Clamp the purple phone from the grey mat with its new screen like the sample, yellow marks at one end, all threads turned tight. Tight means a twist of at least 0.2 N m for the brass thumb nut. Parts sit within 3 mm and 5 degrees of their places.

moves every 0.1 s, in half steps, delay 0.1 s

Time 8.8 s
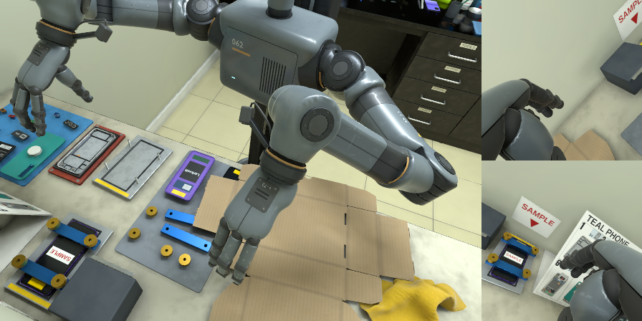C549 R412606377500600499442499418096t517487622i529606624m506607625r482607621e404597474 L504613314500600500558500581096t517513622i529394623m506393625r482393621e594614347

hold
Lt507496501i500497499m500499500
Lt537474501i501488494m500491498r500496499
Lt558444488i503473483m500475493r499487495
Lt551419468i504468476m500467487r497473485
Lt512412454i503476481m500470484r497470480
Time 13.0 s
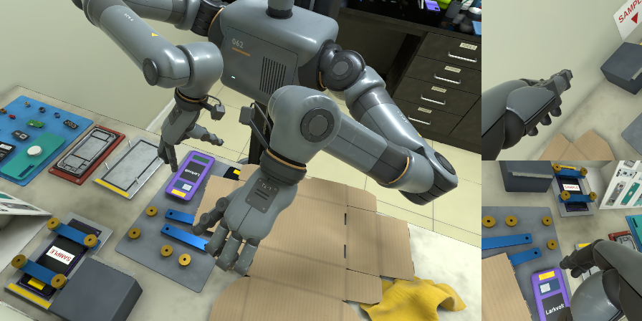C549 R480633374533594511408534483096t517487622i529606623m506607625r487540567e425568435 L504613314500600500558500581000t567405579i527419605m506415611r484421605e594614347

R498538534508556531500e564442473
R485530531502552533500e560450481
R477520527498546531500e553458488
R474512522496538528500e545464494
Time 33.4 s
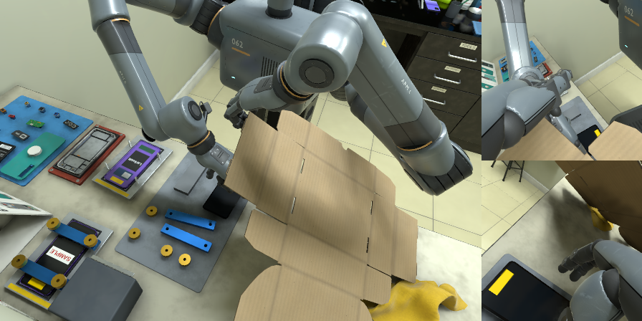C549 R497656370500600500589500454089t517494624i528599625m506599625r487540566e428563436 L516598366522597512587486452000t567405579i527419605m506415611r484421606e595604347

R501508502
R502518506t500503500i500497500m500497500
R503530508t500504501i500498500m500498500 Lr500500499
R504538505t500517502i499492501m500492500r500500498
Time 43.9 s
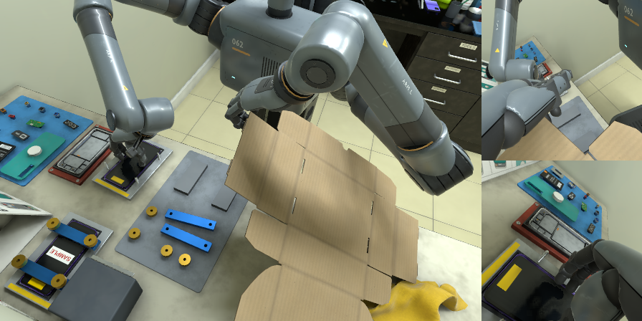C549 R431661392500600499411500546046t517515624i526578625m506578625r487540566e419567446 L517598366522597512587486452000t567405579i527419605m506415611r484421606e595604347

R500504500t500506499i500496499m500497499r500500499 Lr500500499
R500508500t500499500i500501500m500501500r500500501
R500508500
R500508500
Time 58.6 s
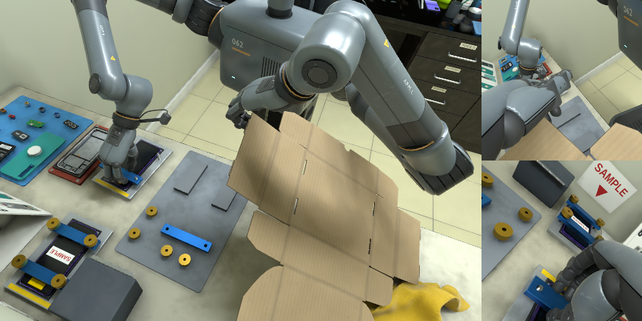C549 R430662379495600500455498410018t517529623i525564625m506564624r487542557e410571472 L517598366522597512587486452000t567405579i527419605m506415611r484421606e595604347

Rt500499500i500502500r500499500
Rt500499500i500502500m500502500
Rt500498500i500502500m500502500
Rt500495500i501505500m500506500r500500502
Rt500494500i501506500m500506500r500499505
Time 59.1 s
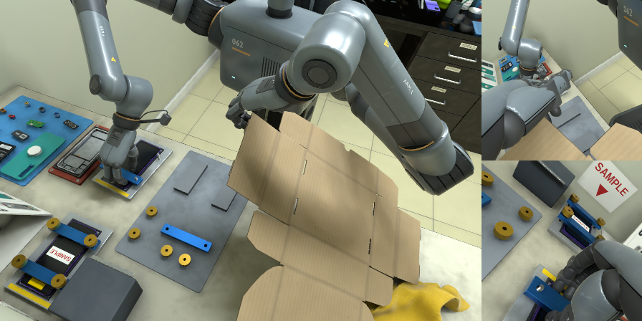C549 R430662379495600500455498411024t516526623i525566625m506566625r487542557e410571472 L517598366522597512587486452000t567405579i527419605m506415611r484421606e595604347

Rt500496500m500505500r500498506
Rr500499506
Rr500500505
hold
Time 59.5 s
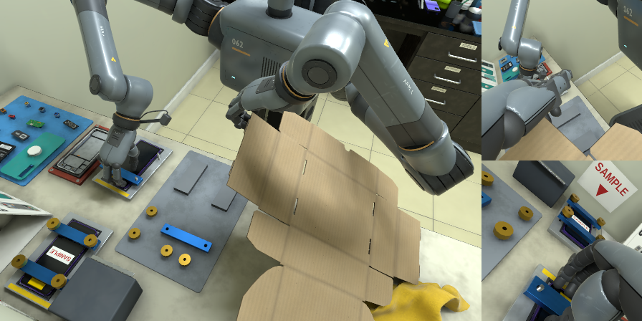C549 R430662379495600500455498411035t516521623i526572625m506572625r487540563e410571472 L517598366522597512587486452000t567405579i527419605m506415611r484421606e595604347

Rr500500502
hold
hold
R500486500
R502470499t500497500i500503500m500503500e505484514
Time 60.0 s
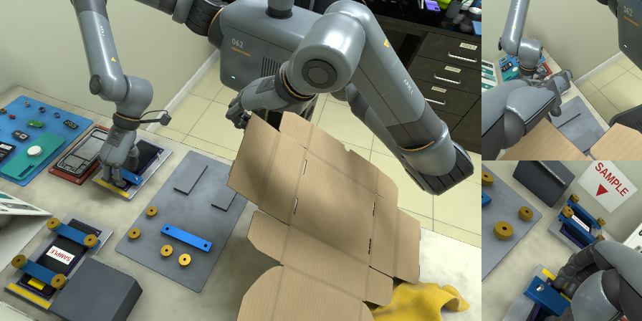C549 R430662379495600500455498411035t516521623i526572625m506573625r487540566e410571472 L517598366522597512587486452000t567405579i527419605m506415611r484421606e595604347

R505446494i500504500e509480513
R517432483502498499500m500503500e509478509
R541448458500498497500e513478463 L502500499
R563478437500498497500e516480421 L502500499
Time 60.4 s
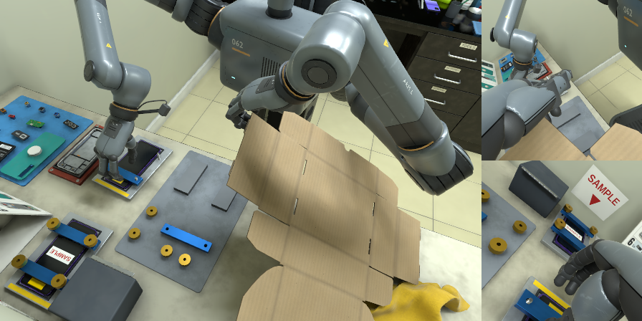C549 R431652378495600500456498410041t516518623i526576625m506575625r487540566e412568475 L517598366522597512587486452000t567405579i527419605m506415611r484421606e595605347

R573496424500498497500e522488402
R574500421499496498500e528496403
R572500425499496498500e533500409
R568498428499498498500 L501498502
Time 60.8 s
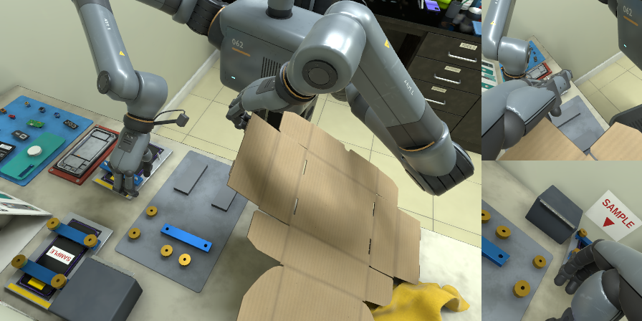C549 R446649362497600500458499409042t516518623i526576625m506576625r487540566e417565455 L517598366522597512587486452000t567405579i527419605m506415611r484421606e595604347

R567500426500498497500
R570504426499498496500
R582516430498498497500 L502500499
R587528439
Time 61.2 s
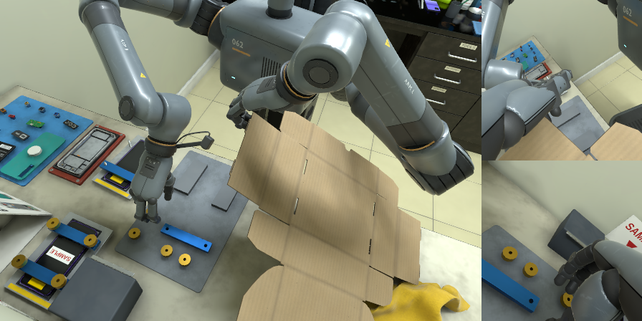C549 R462649346499600501459501409042t516518623i526576625m506576625r487540566e425567436 L518598366522597512587486452000t567405579i527419605m506415611r484421606e596604347

R560532463497498500500
R522530486
R502518499
hold
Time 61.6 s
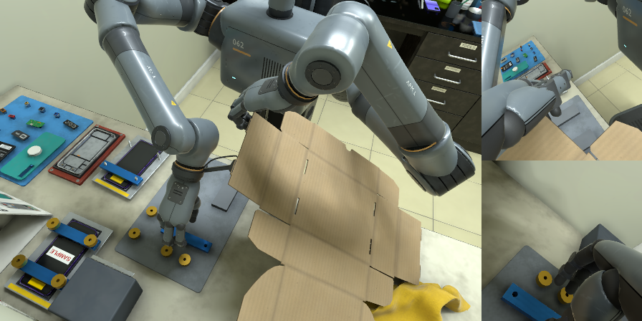C549 R475655337500600500460500408042t516518623i526576625m506576625r487540566e434572424 L518598366522597512587486452000t567405579i527419605m506415611r484421606e596604347

hold
hold
hold
hold
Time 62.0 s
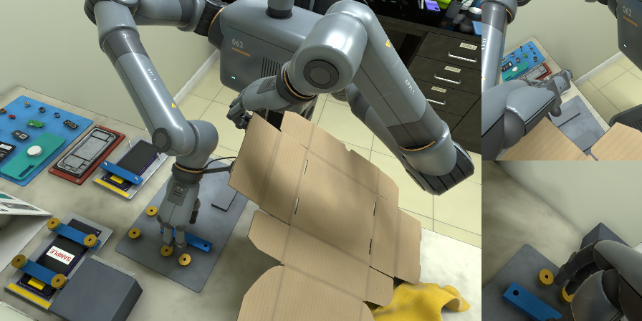C549 R474656337500600500460500408042t516518623i526576625m506576625r487540566e434572424 L518598366522597512587486452000t567405579i527419605m506415611r484421606e596605347

R498508501
R498520501t500503500i500497500m500497500e505504494
R500534500t501503500i500498500m500498500e507510490
R500542500t501512498i500495499m500495498r500500499
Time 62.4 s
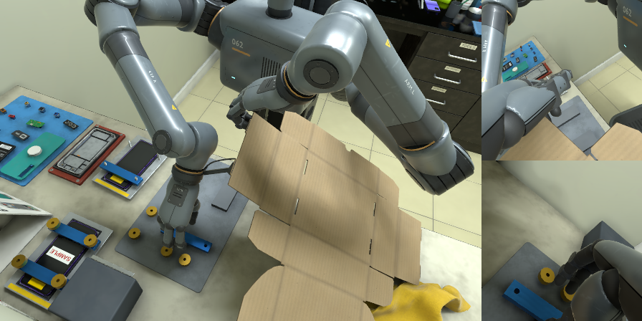C549 R474659337500600500460500408039t516519623i526575625m506575625r487540566e435573423 L518598366522597512587486452000t567405579i527419605m506415611r484421606e596605347

R501538502t500503500i500497500m500497500r500500501
R501526502t500507499i500495499m500496499r500500499
Rt500497501i500499500m500500501r500500501
R501504502t500504500i500498500m500498500r500500499
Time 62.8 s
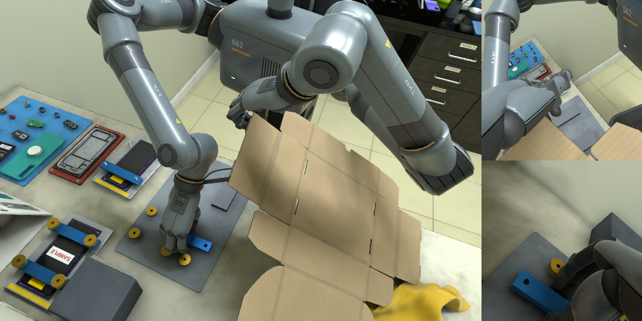C549 R474666337500600499460499408028t517526623i526570624m506570624r487540566e435576421 L518598366522597512587486452000t567405579i527419605m506415611r484421606e596605347

Rt500496501i500501501m500501501r500500501 Lr500499500
R498502501502500499500
Rt500496500 L500500500
hold
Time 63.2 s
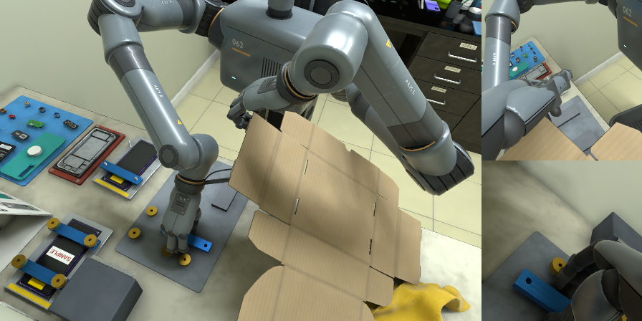C549 R475666337500600500460500408030t517524624i526571625m506570624r487540567e435576421 L518598366522597512587486452000t567405579i527419605m506415611r484420606e596605347

Rm500501501 Lr500501500
Rt500505500i499494500m500496500
Rm500495500
Ri499494500m500494500
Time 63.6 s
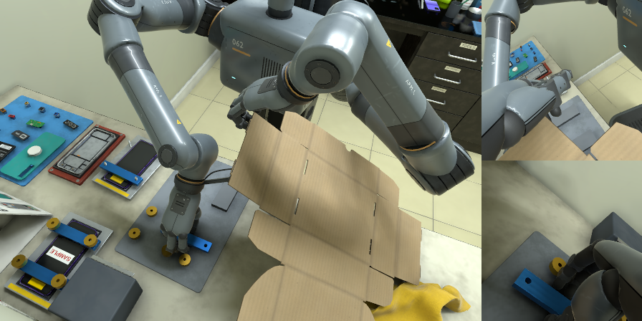C549 R474666337500600500460500408030t517523623i526570625m506570625r487540567e435576421 L518598366522597512587486452000t567405579i527419605m506415611r484421606e596605347

Rt500504500i499494500m500495500
Rt500501500i500498500m500495500 Lr500501500
Rt501507498i500495498m500496498r500500499
Rt501517495i499491496m500493496r500500497
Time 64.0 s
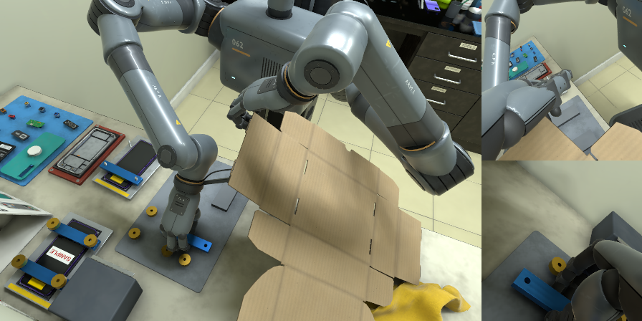C549 R474666337500600500460500408021t517527624i525564626m506565625r487540567e435576422 L518598366522597512587486452000t567405579i527419605m506415611r484421606e596605347

Rt502520494i499490497m500492496
R500492500t502517495m500493497r500500497
R502478499t502517495r500500497
R500458500r500500497
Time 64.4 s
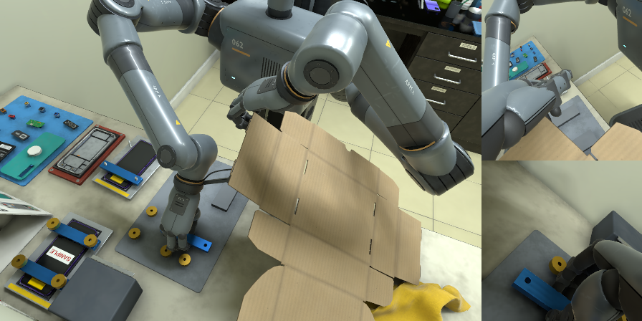C549 R474666337500600500460500408019t517528623i525563625m506564624r487540564e435576422 L518598366522597512587486452000t567405579i527419605m506415611r484421606e596605347

R500436500r500500497
R483424515t502520494i499489497m500491497r500500497
R449430545t503522493i499488496m500490496
R432450572t503524491i499487495m500489495r500501497
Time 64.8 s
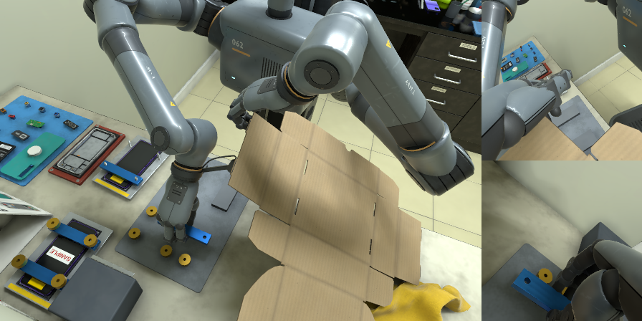C549 R473654338500600500460500408019t517528623i525563625m506564624r487540560e433570426 L518598366522597512587486452000t567405579i527419605m506415611r484421606e596605347

R439478586500502500500
R453494591501504502500t503524492e462476580 L497502502
R460500591503504500500r500501499e467480581 L497512502
R462500590 L492524509
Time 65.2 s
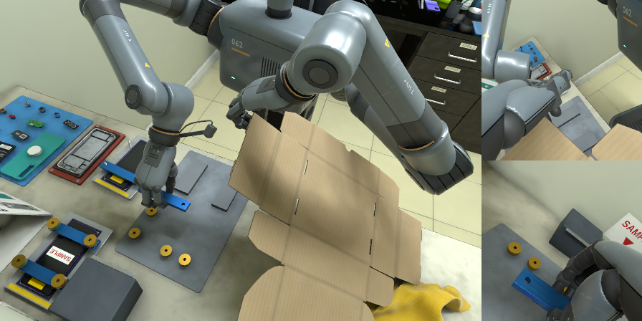C549 R459647358500600499459499409018t517529623i525563624m506563624r487541557e420563449 L517599366522597512587486452000t567405579i527419605m506415611r484421606e596605347

R459502592503502500500 L482540516
R454502593 L472558523
R452500594500504500500 L467576526
R451500595 L467586526r500499500
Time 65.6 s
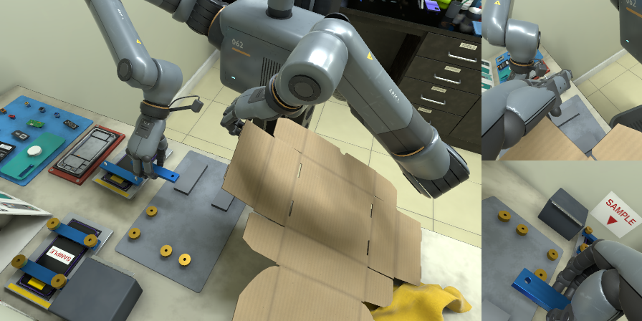C549 R450647378500600500457500410018t517529623i525563624m506563624r487542557e414564472 L513609370522597512587486452000t567405579i527419605m506415611r484421606e596610347

R450500594503502500500 L469592525
R453512589503502500500 L471594524
R458532575 L471596521
R472544553502502499500 L476598518
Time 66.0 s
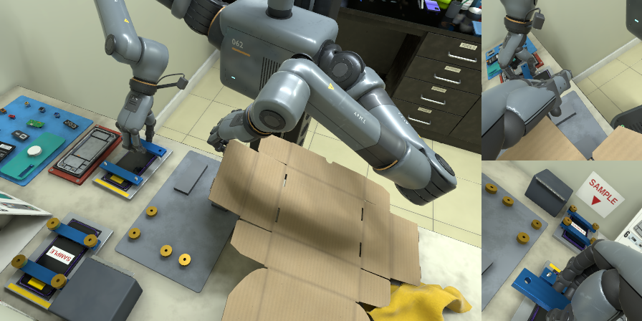C549 R441648396500600499456500410018t517529623i525563624m506563624r487542557e413570493 L507627375523597512587486452000t567405579i527419605m506415611r484420606e595617348

R486542525 L481598514r500501499
R496528505 L484596512
R500512500 L489588508
L492574506
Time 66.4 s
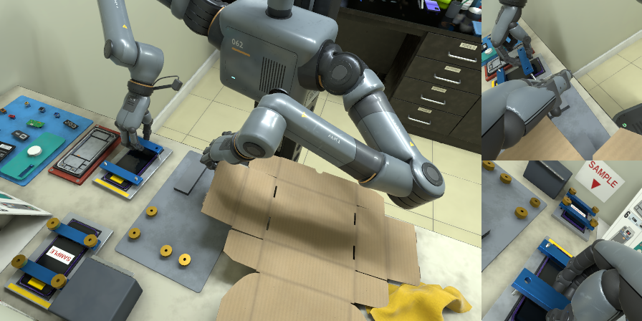C549 R437656403501600500455500411018t517529623i525563624m506563624r487542557e414575501 L502649378522597512587486452000t567405579i527419605m506415611r484421605e596626351

R501500502 L494560505
Re501492494 L495544504
L498532501r500500501
L500520500
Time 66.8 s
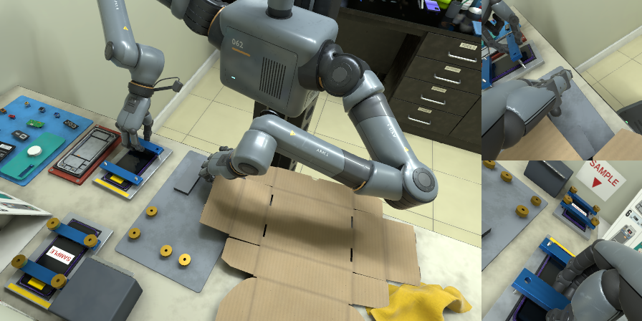C549 R437657403501600500455501411018t517529623i525563624m506563624r487542557e414574500 L500662379522597512587486452000t567405579i527419605m506415611r484421605e597631353

hold
hold
hold
R500502500 L494504499505500511500
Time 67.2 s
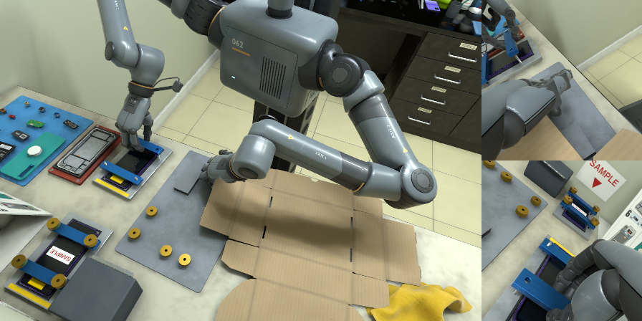C549 R437657403501600500455500411018t517529623i525563624m506563624r487542557e414574500 L500665379522597512587486452000t567405579i527419605m506415611r484421606e597632354

R499506498500500497500 L488508501512500523500
R500508497 L487510502515500531500
R502508499 L485512503516500533500
R500508500 L485512503516500528500
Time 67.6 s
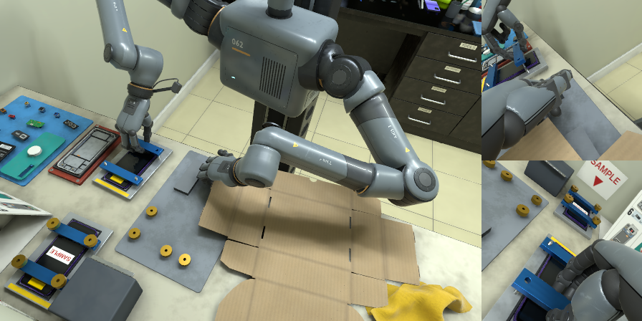C549 R437658403502600500455501411018t517529623i525563624m506563624r487542557e413574499 L497667380505598521587506452000t567405579i527419605m506415611r484421606e603636360

R498506501 L484508505512500523500
R498504501 L488490504508500514500
L496470501
L498438501
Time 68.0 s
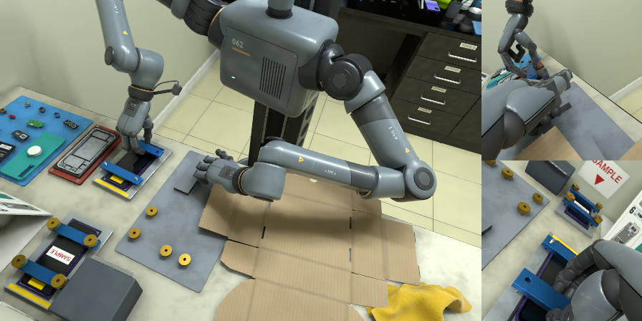C549 R437659403502600500455501411018t517529623i525563624m506563624r487542557e413574499 L494666381491595529585523453000t567405579i527419605m506415611r484421606e605639362

L503412498
L527402490499500498500
L556408481498500497500
L584428473498500494500
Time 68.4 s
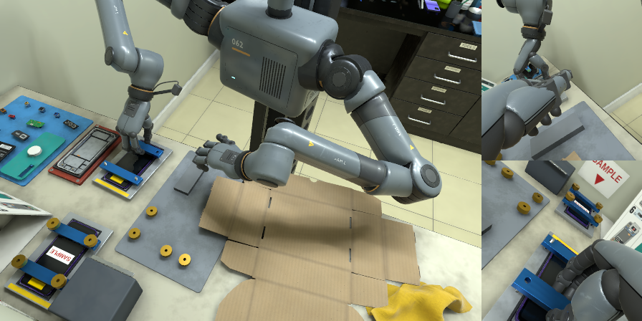C549 R437659403502600500455501411018t517528623i525563624m506563624r487542557e413574499 L496650380491595528585522453000t567405579i527419605m506415611r484421606e605634359

L602450467497500492500
L608462465498500491500
L610464464499502491500
L610464464499502491500
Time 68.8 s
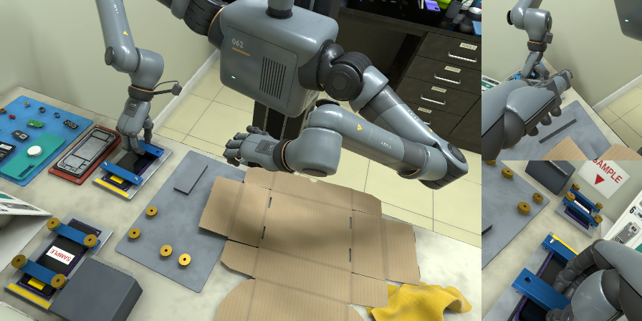C549 R437659403502600500455501411018t517529623i525563624m506563624r487542557e413574499 L519636372495597526586517453000t567405579i527419605m506415611r484421606e621627371

L610466464497500490500
L604468466497500490500
L594472469497502492500
L568480478498502494500
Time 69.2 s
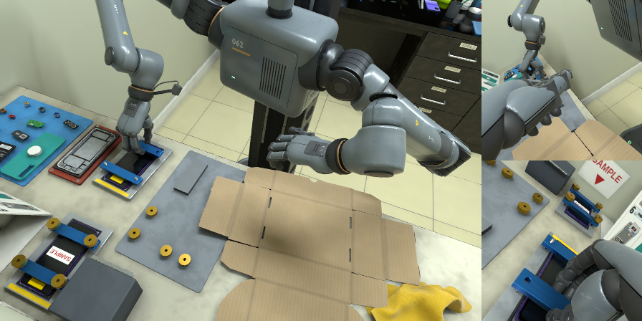C549 R437659403502600500455501411018t517529623i525563624m506563624r487542557e413574499 L540629365499597523587512452000t567405579i527419605m506415611r484421606e626629378

L542488486e514486512
L520496493e513480508
L506500498500500497500
hold
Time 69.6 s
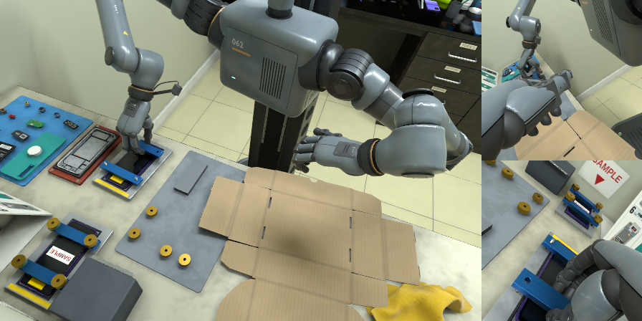C549 R437659403502600500455501411018t517529623i525563624m506563624r487542557e413574499 L550626362502597522587510452000t567405579i527419605m506415611r484421606e629628381

L500500500
hold
R501506502
R501512502
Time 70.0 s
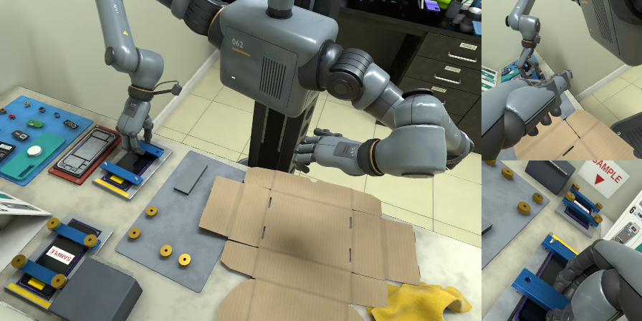C549 R437660403502600500455501411018t517529623i525563624m506563624r487542557e413574498 L550626362502597522587509452000t567405579i527419605m506415611r484421606e629628381

R500514500
R500514500t503519494i499490497m500492497r500501500
R500508500t501506498i500497499m500497499r500501500
Rt500499500i500501500m500501500r500499500
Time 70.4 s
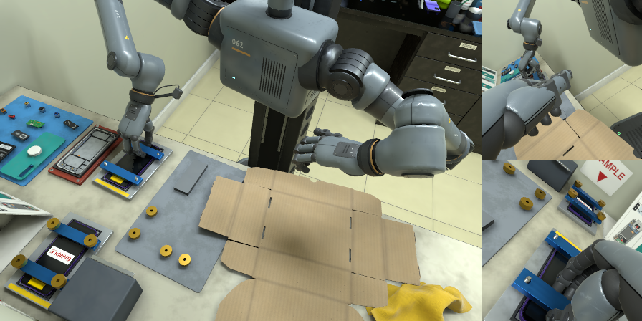C549 R437663403502600501455501411019t517528623i525563624m506564624r486543557e412574497 L550626362502597522587509452000t567405579i527419605m506415611r484421606e629628381

Rt500499500i500501500m500501500r500499500
Rt500499500i500502500m500502500
Rt500498500i500502500m500502500
Rt500495500i501506500m500506500r500500502
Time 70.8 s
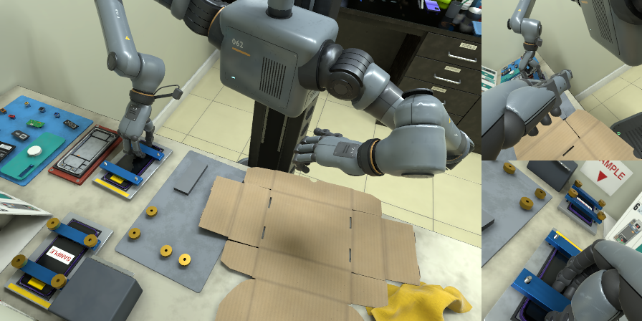C549 R437663403502600500455501411023t517526623i525566625m506566624r487542557e412574497 L550626362502597522587509452000t567405579i527419605m506415611r484421606e629628381

Rt500494500i501506500m500506500r500499505
Rt500496500m500505500r500499505
Rr500499506
Ri500501500r500499505
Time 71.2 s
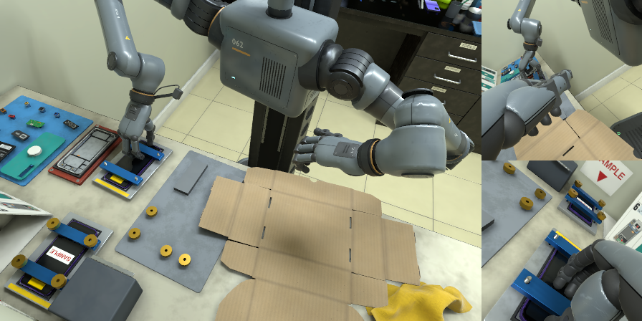C549 R437663403502600500455501411035t517521623i526572625m506572624r487541561e412574497 L550626362502597522587509452000t567405579i527419605m506415611r484421606e629628381

Rr500500504
hold
Rr500500501
hold
R500498500
R500486500
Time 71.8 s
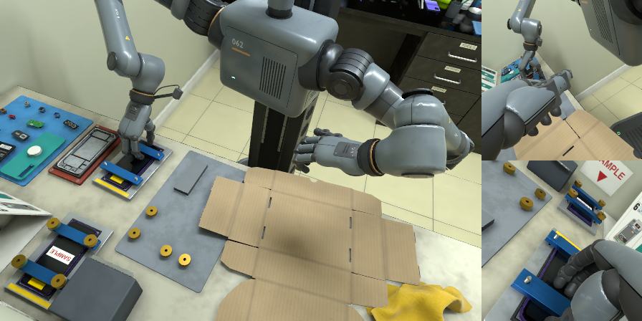C549 R437663403502600500455501411036t517520623i526572625m506572624r487540566e412574497 L550626362502597522587509452000t567405579i527419605m506415611r484421606e629628381

R500470497t500497500i500504500m500504500
R503446490
R507432475
R516450441501498502500
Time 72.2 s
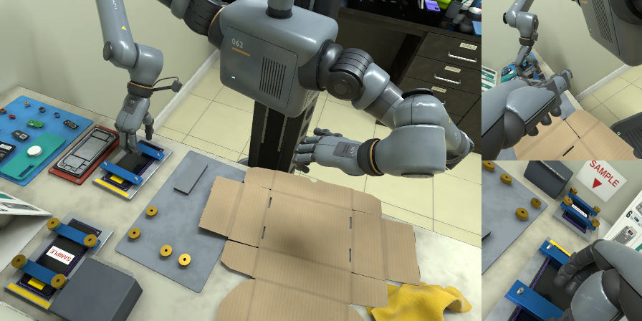C549 R437654401502600500455501411041t516518623i526576625m506576624r487540566e413574499 L550626362502597522587509452000t567405579i527419605m506415611r484421606e629628381

R526480407e491454380
R532498388500498500500e499460360
R533502386498498501500e509476367
R532500392e517488378
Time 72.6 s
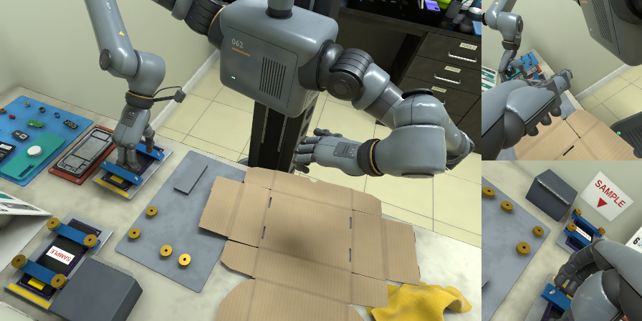C549 R443649381501600501456502410042t516518623i526576625m506576624r487540566e413566478 L550626361503597522587509452000t567405579i527419605m506415611r484421606e629628381

R529502394498498501500
R528512403
R524526418
R513532451
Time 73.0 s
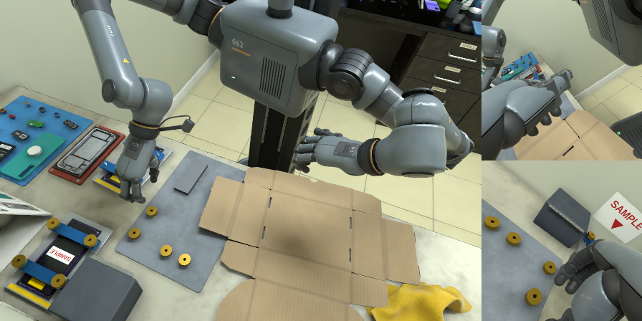C549 R449651359500600501457501410042t516518623i526576625m506576624r487540566e417565453 L550626362503597522587509452000t567405579i527419605m506415611r484421606e629628381

R503530483
R497518500
R497506502
hold
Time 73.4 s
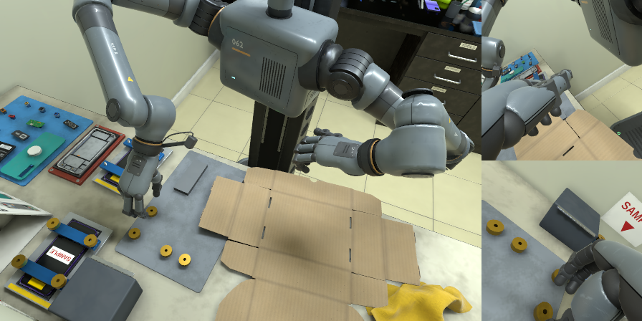C549 R450656354500600501457501410042t516518623i526576625m506576624r487540566e419569445 L550626362503597522587509452000t567405579i527419605m506415611r484421606e629628381

hold
R500510500
R501520502t500503500i500497500m500498500
R501532502t500505500i500495500m500495500
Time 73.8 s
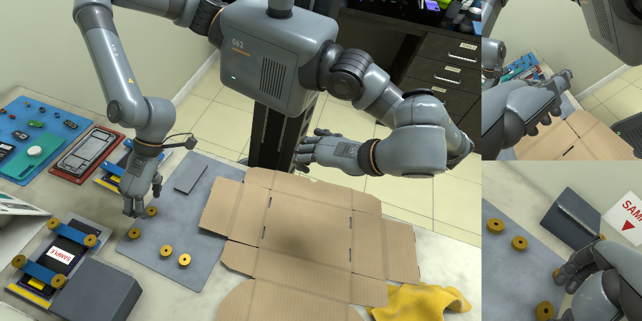C549 R450658354500600501457501410042t516518623i526576625m506576624r487540566e419569445 L550626362502597522587509452000t567405579i527419605m506415611r484421606e629628381

R501540502498498501500
R500536500t500501500i500499500m500499500
R500526500500500500500t501509499i500495499m500496499r500500499
Rt501500500i500499500m500499500r500500501
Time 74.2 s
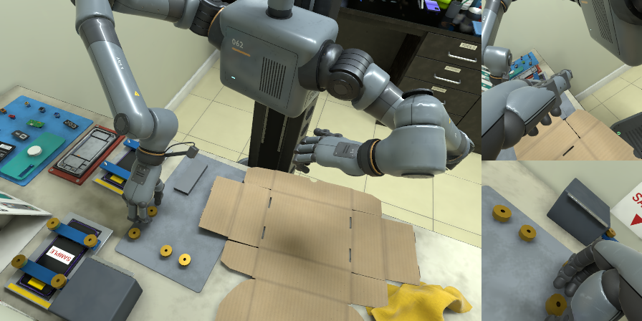C549 R450666354500600500458500409032t517523623i526571624m506572624r487540566e419573441 L550626362502597522587509452000t567405579i527419605m506415611r484421606e629628381

R498502501t501509499i500495499m500495499r500500499
Rt500497501i500501501m500500501r500500501
hold
hold
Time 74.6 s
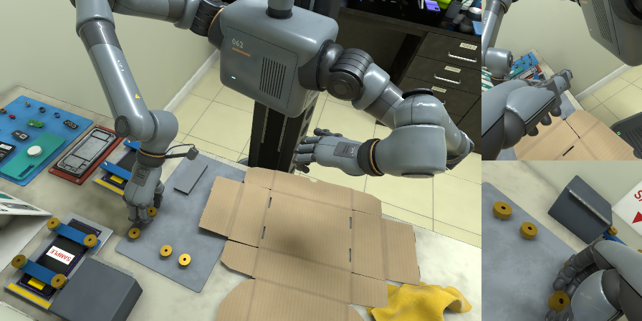C549 R450666355500600500458500409027t517526623i526569625m506569624r487540566e419573441 L550626362502597522587509452000t567405579i527419605m506415611r484421606e629628381

Rt500504500i500495500m500495500
Ri499493500
Ri499493500m500494500
Rt500504500i499493500m500495500
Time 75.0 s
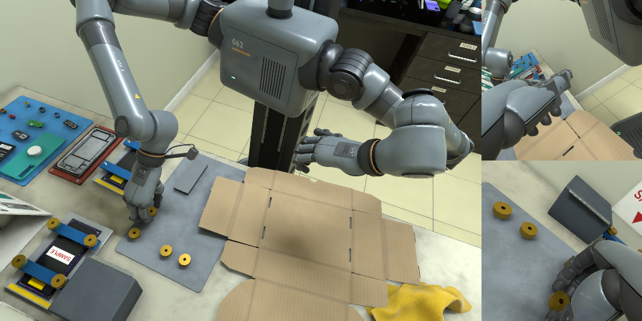C549 R450666355500600500458500409022t517527624i525565625m506566625r487540567e419573441 L550626362502597522587509452000t567405579i527419605m506415611r484421606e629628381

Rt499500500i500497499m500499500
Rt501510498i500494498m500497498r500500499
Rt502520494i499491496m500493496r500500497
Rt503527491i499487496m500489495
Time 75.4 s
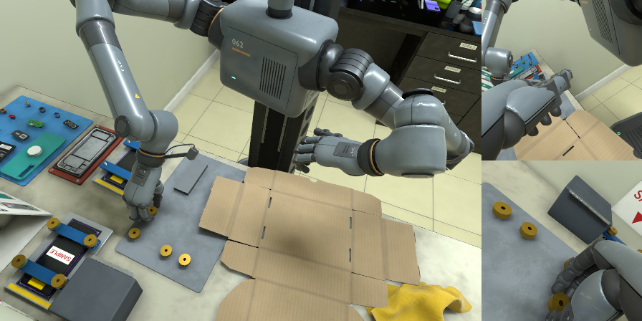C549 R450666355500600500458500409019t517527624i525563625m506564624r487540567e419573442 L550626362502597522587509452000t567405579i527419605m506415611r484421606e629628381

R500492500t503525491r500500497
R500476500t503525491i499486496m500488495r500500497
R500452500r500500497e503474518
R500428503i499486495r500500497e503464528
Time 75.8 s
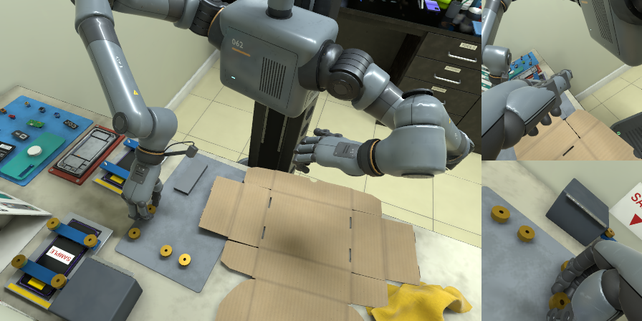C549 R450661354500600500458500409017t516529623i525562625m506564624r487540562e419570443 L550626362502597522587509452000t567405579i527419605m506415611r484421606e629628381

R483424517
R453446544500498500500t504525491r500500497
R427472566
R414490575500496500500
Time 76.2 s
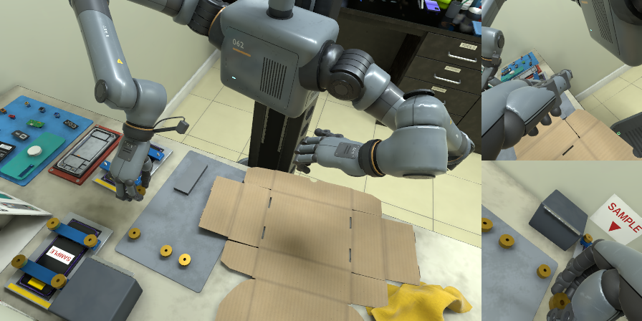C549 R444649361499600500458500409017t516529623i525562625m506564624r487540559e417566453 L550626362502597523587509452000t567405579i527419605m506415611r484421606e629628381

R413498578i499487495r500501499
R415500580502498499500e486518612
R418504575502498499500e495520605 L502500499
R423516571t505525491r500501499e500526592
